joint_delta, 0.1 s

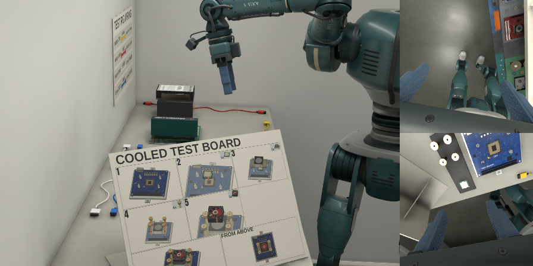R joints 121 -21 103 112 66 95 167, 355 -372 314, 2 28 -96, -95 -30 -10, 60. L joints 127 45 -103 120 -61 89 -108, 349 155 353, 0 0 -100, 0 -100 0, 110. Torso joints 491. Base. Camera 1650 239 678, -83 -45 -33, -48 88 3

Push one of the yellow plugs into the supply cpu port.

R494506449578435485496500 B500500500
